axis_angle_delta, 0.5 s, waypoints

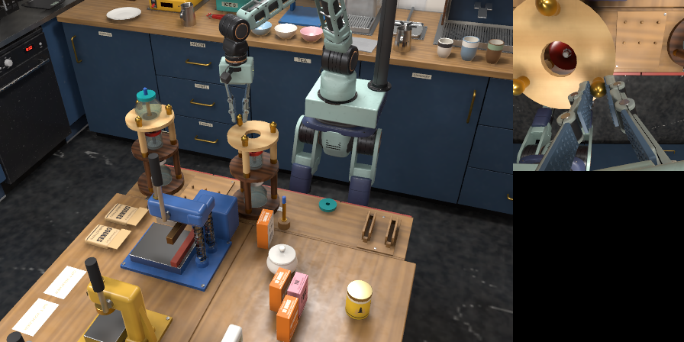R 483 -200 320, 1 0 -100, 28 -96 0, 20. Base. Camera 1775 402 1172, -74 -31 -60, -37 93 -3

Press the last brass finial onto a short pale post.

position: 0.0 0.0 -1.8; gripper: 0.0
base: 0.0 0.0 0.0
